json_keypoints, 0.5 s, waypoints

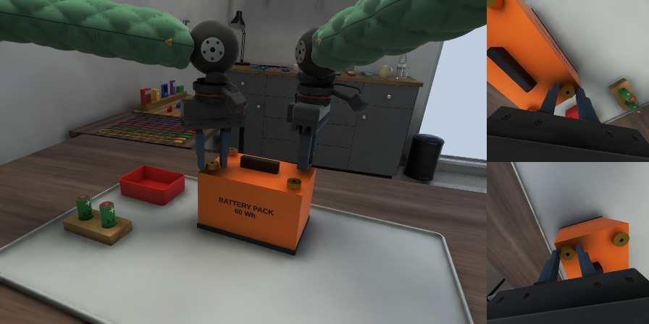R 932 -177 156, 0 0 -100, -100 5 0, 33. L 838 -12 155, 0 0 -100, -65 76 -1, 33. Camera 333 -270 389, 86 33 -38, 38 -93 5
{"right": {"points": [931.3, -177.3, 276.3, 958.1, -178.3, 156.3, 905.1, -175.4, 156.2]}, "left": {"points": [837.7, -11.9, 275.1, 820.8, 7.8, 155.0, 855.5, -32.5, 155.3]}}

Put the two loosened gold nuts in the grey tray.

{"right": {"points": [930.8, -176.7, 276.7, 946.6, -170.0, 156.7, 915.6, -184.2, 156.7]}, "left": {"points": [838.1, -12.1, 275.0, 823.0, -4.9, 155.0, 853.9, -19.5, 155.1]}}
